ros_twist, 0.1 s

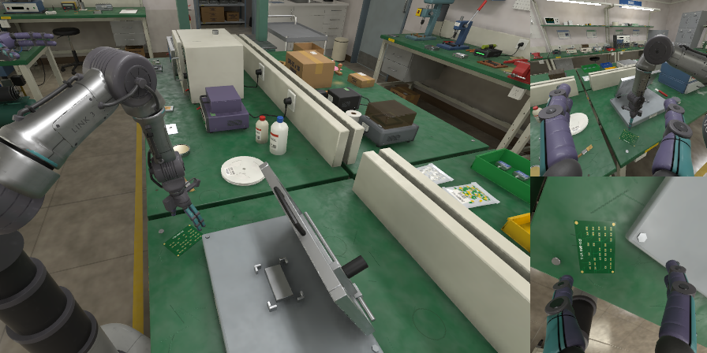R 306 -218 109, 5 -9 -99, -9 -99 9, 83, tips 0 -50 96, 8 49 97, -8 49 97. L 286 99 494, 30 -95 -7, -95 -29 -9, 83, tips 0 50 96, 8 -49 97, -8 -49 97. Camera -71 -609 657, 72 32 -62, 44 -90 4

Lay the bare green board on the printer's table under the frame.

right_twist: {linear: {x: 0.014, y: 0.102, z: -0.167}, angular: {x: 0.26, y: 0.12, z: -0.37}}
right_gripper: {position: 0.083}
right_thumb: {thumb_x: 0.000, thumb_y: 0.000, thumb_z: 0.000}
right_index: {index_x: 0.000, index_y: 0.000, index_z: 0.000}
right_middle: {middle_x: 0.000, middle_y: 0.000, middle_z: 0.000}
left_twist: {linear: {x: 0.000, y: 0.000, z: 0.000}, angular: {x: 0.00, y: 0.00, z: 0.00}}
left_gripper: {position: 0.083}
left_thumb: {thumb_x: 0.000, thumb_y: 0.000, thumb_z: 0.000}
left_index: {index_x: 0.000, index_y: 0.000, index_z: 0.000}
left_middle: {middle_x: 0.000, middle_y: 0.000, middle_z: 0.000}
